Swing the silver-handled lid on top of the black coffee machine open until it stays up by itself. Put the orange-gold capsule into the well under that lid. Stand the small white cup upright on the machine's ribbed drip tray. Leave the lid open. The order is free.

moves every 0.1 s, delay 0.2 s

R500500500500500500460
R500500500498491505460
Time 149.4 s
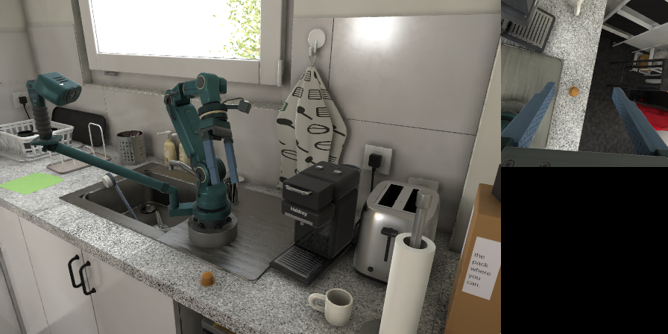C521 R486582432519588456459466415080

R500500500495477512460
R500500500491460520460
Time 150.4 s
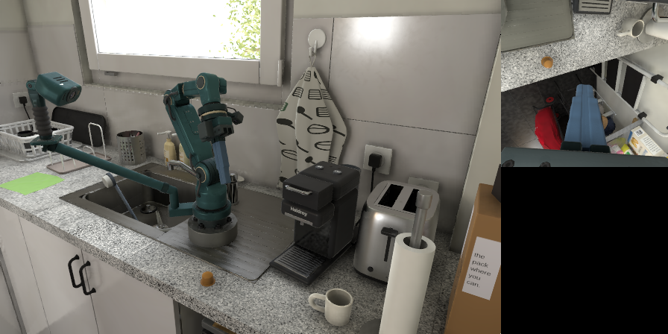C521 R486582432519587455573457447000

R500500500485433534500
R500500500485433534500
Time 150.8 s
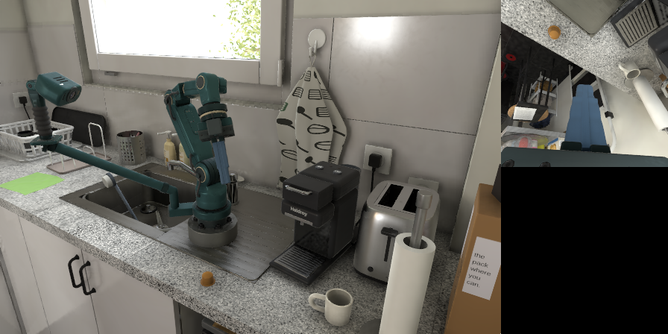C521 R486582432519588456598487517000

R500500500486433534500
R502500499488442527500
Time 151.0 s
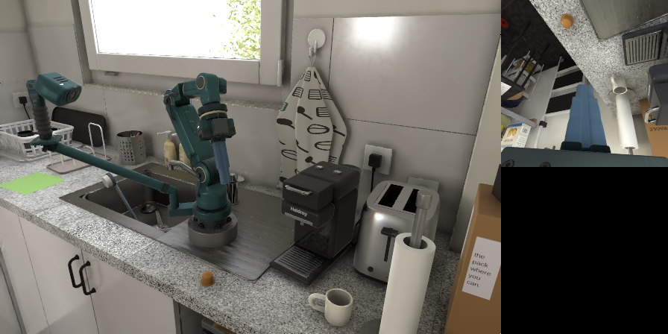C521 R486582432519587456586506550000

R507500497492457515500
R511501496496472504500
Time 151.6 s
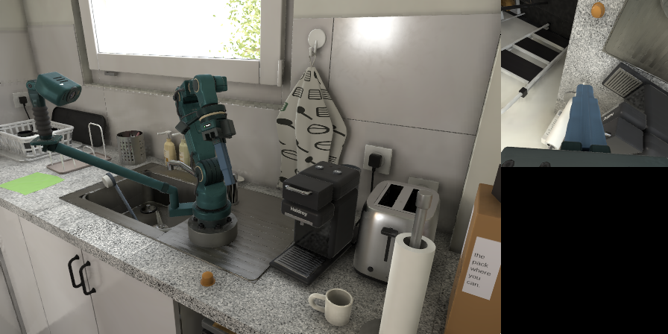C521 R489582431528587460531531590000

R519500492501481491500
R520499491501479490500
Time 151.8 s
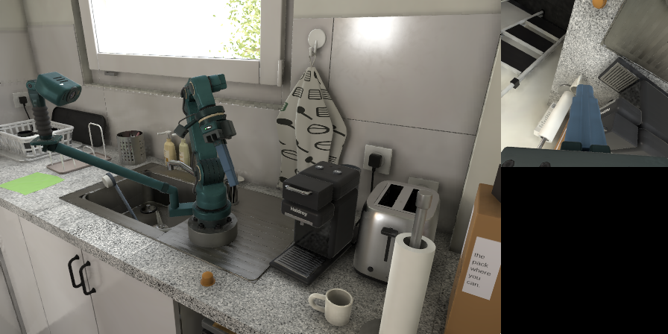C521 R491582430535586464524529593000

R521499491501478489500
R521499492501477489500
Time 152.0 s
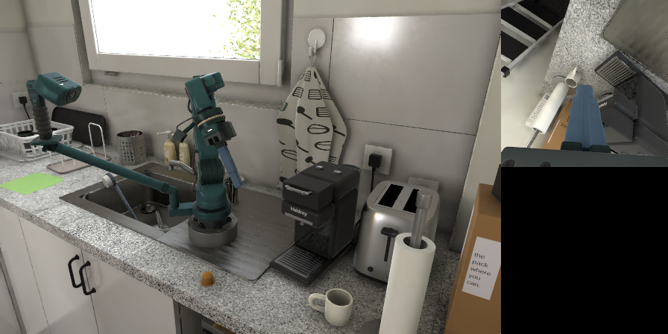C521 R494582428543585468516527595000

R522499492501477488500
R521499492501477488500
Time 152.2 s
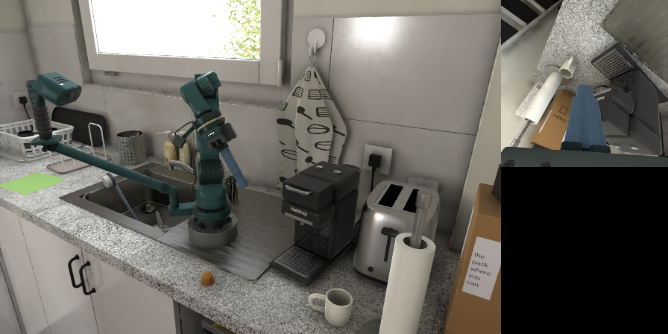C521 R498582427551582475506526596000

R521499492501477488500
R520499493501477489500
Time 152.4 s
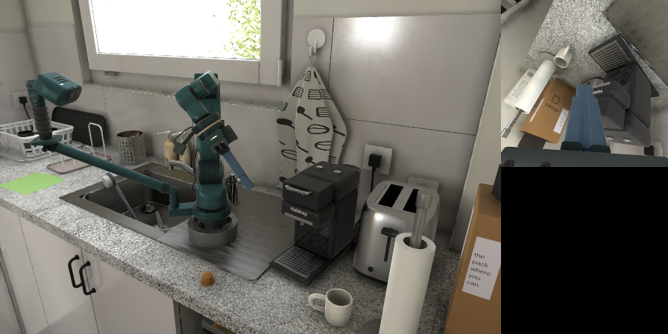C521 R501582426558579482496525597000

R520499493501477489500
R520500493501477489500
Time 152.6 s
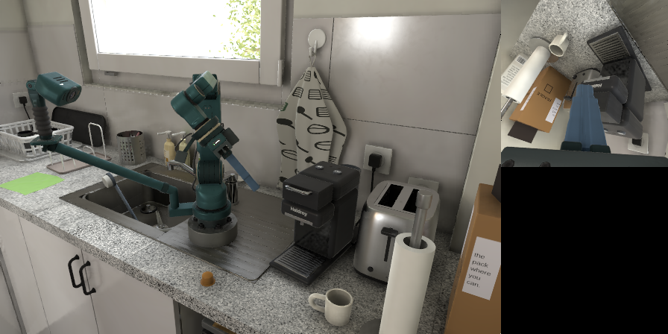C521 R504582425565575491485524596000

R520500493502477489500
R519500494502478489500
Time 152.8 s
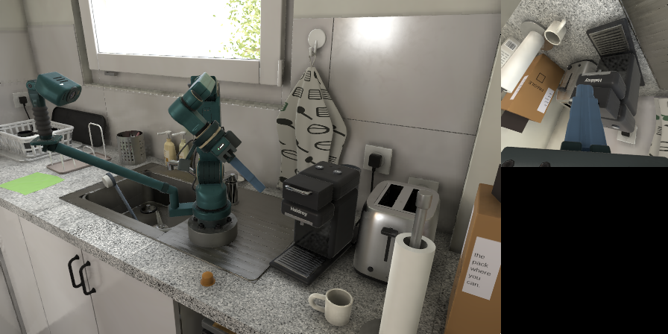C521 R507582424570572500475525593000

R518499494502478489500
R514499496501483491500
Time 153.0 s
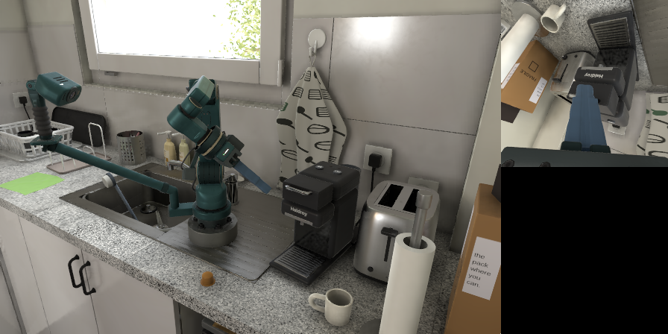C521 R510582423573567510465526590000

hold
R504500499
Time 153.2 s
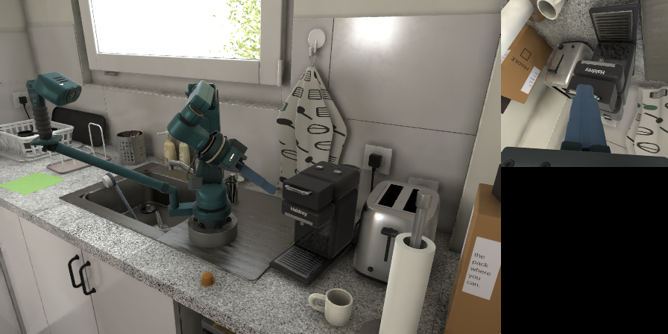C521 R513582422575563519456527586000

hold
hold
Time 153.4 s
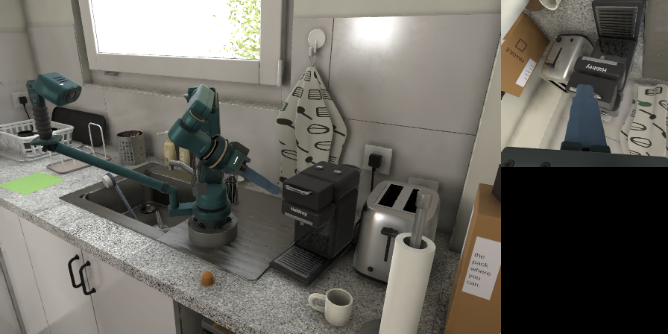C521 R515582421576560524452528583000

hold
R510508504504502496500
R520516508507503491500
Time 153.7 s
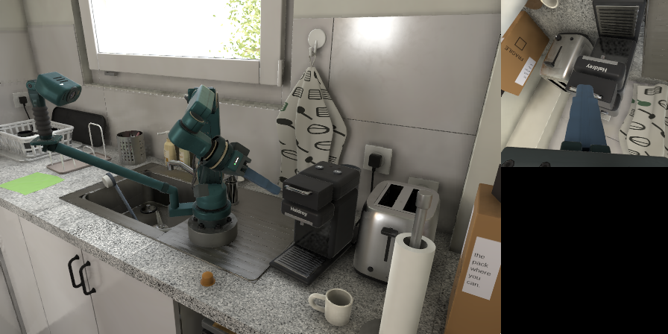C521 R515582421576560524451528583000

R528521511508503491500
R529519512506503493500
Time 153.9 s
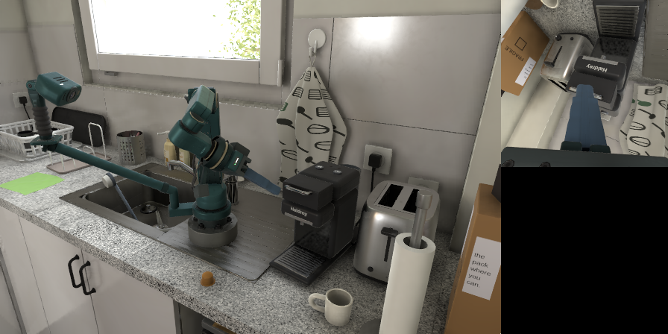C521 R515582422577559524452528583000

R526511511
R521501509
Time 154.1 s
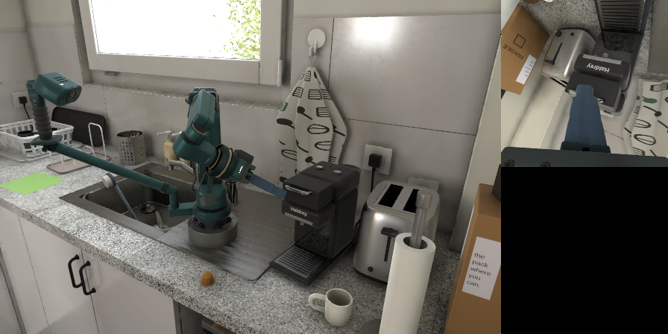C521 R519585423580554525455527585000

R514490506497501502500
R508481504493500506500
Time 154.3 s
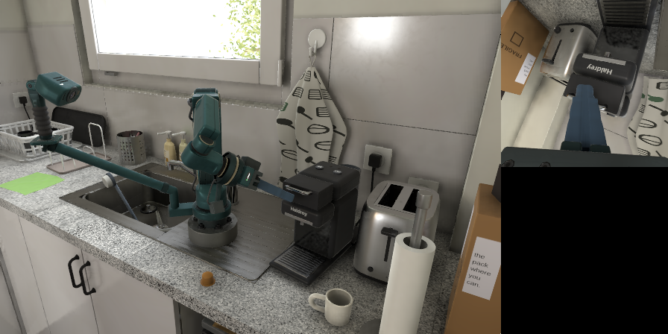C521 R524588425582551526457526586000

R505474504488500510500
R504469506485500513500
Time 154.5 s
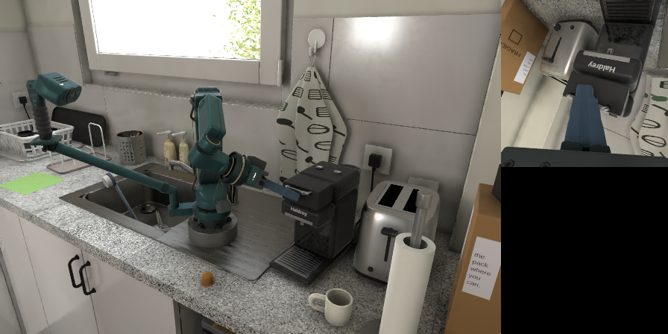C521 R527587426582551525457526587000

R506468508482500516500
R508466511481500517500
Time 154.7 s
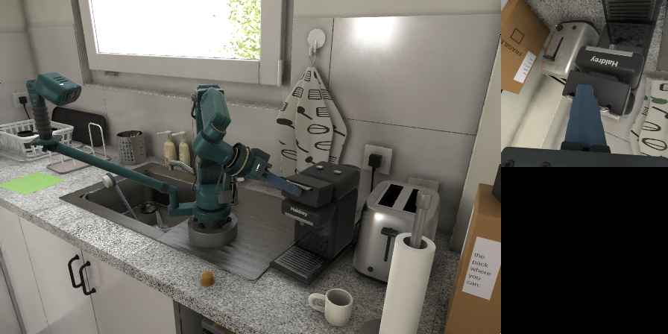C521 R527584427580556523456529585000

R512466515480500517500
R515467518480500516500
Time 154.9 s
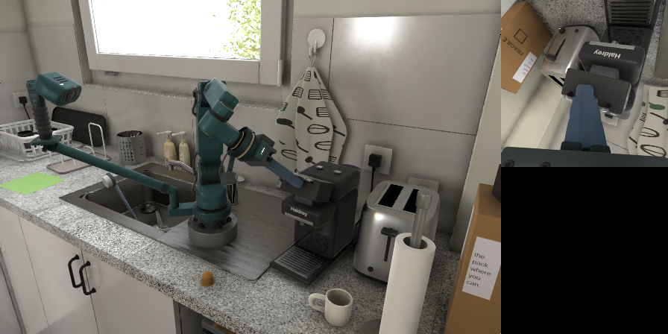C521 R528579428574565517453532582000

R518471522480500516500
R520475524481500515500
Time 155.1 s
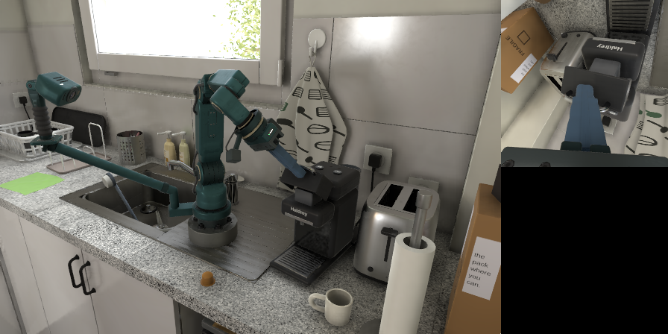C521 R529574430567573510449536578000

R520480524482500514500
R519485522484500512500
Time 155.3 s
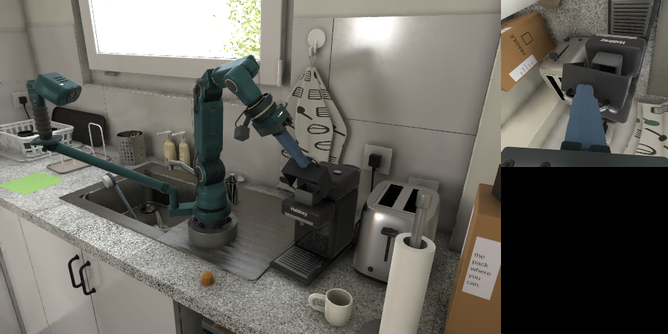C521 R532569433560580502446540574000

R514490516489500508500
hold
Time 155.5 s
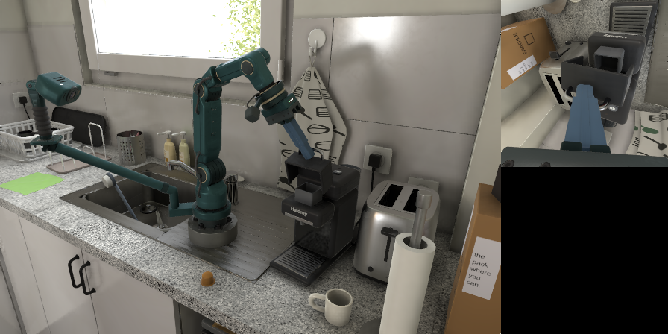C521 R535566437553584493442542570000

hold
hold
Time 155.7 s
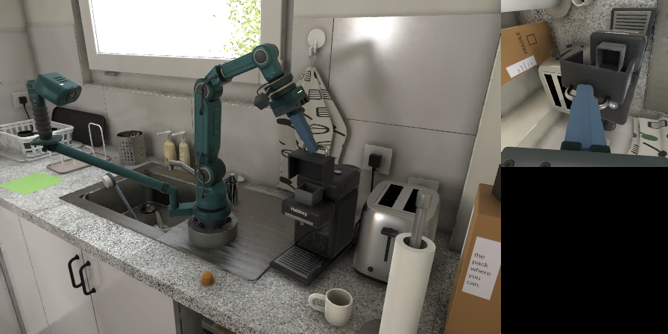C521 R538564440548587487440544566000

hold
hold
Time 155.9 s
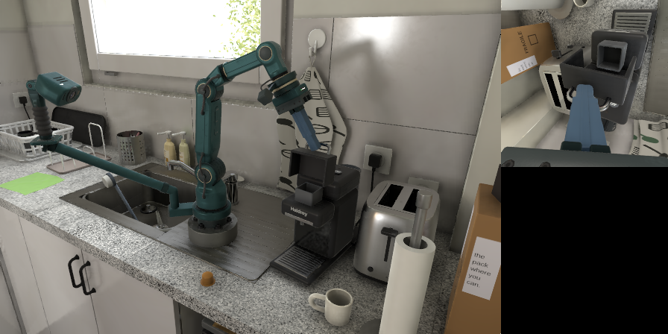C521 R538563441547587485439544566000

R489500489501504499500
R478499478503509499500
R465500466505514498500
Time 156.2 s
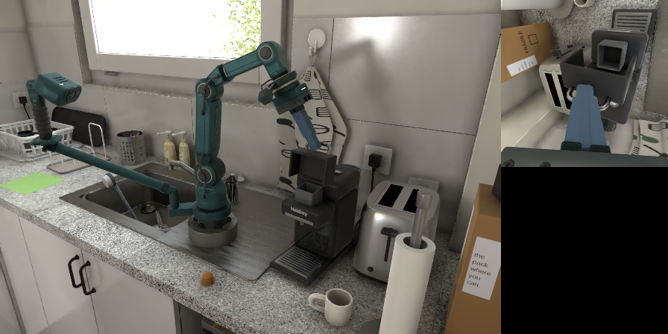C521 R538563441547587485439545566000

R458502461507518498510
R455510465507521498509
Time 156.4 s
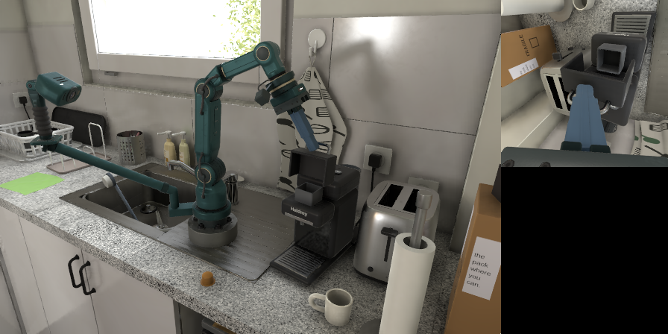C521 R536563438547587484442544568000

R455520473508523498507
R458530484508523498500
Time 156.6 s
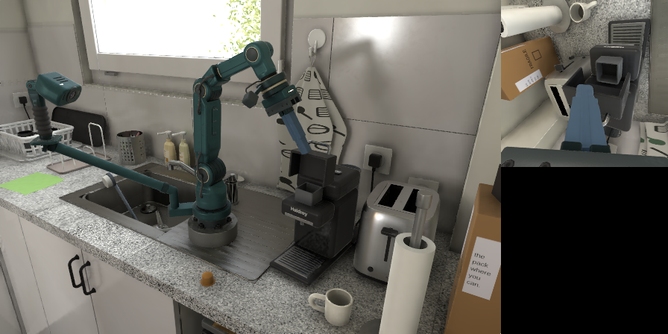C521 R530563432547587483448542574008

R461536491508524498508
R463540496508524498500
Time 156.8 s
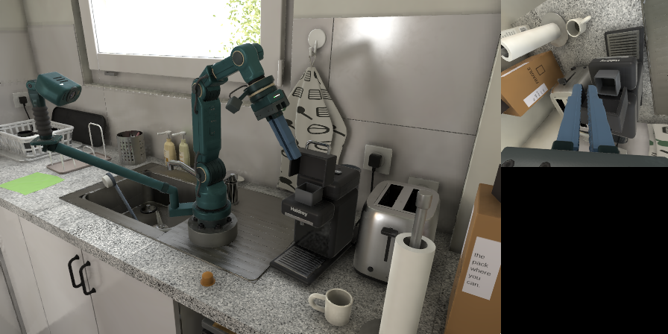C521 R523566427546587481458540582016

R464541499508524498508
R464542500508523498500
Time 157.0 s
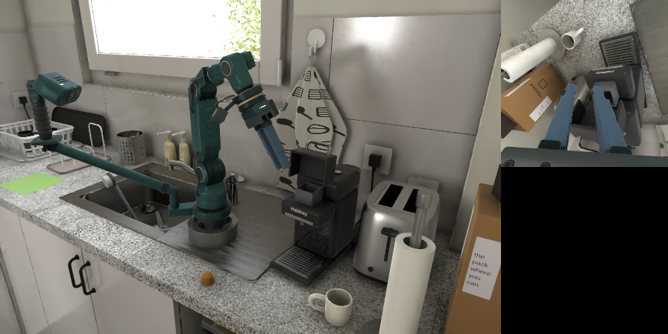C521 R517571425545587480469536588024

R463543500508523498508
R463543500509523498500
